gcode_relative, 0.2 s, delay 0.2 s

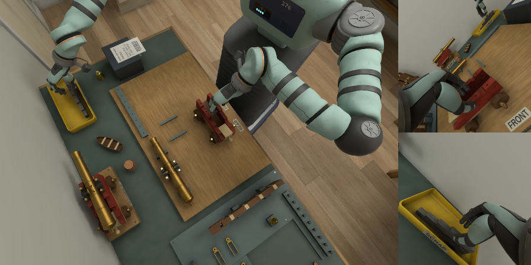R 743 -376 71, 5 2 -100, 97 -26 4, 24, tips 13 21 105, 18 58 105, 3 57 105. L 442 64 118, 1 0 -100, -97 24 0, 24, tips 12 -21 105, 18 -57 105, 3 -57 105. Base. Camera 734 213 770, -26 -19 -95, -68 73 4

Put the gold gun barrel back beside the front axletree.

T1 G91 G1 X-6.3 Y38.3 Z0.8 A0.0 B0.0 C0.0 S38.1
T1 M100 (thumb) 0.0 -1.1 0.0
T1 M100 (index) -0.2 1.2 -0.2
T1 M100 (middle) -0.5 1.1 0.0
T2 G91 G1 X39.2 Y12.6 Z0.7 A0.2 B-0.8 C0.0 S44.0
T2 M100 (thumb) 0.0 3.2 0.0
T2 M100 (index) 0.0 -3.4 0.0
T2 M100 (middle) 0.0 -3.4 0.0
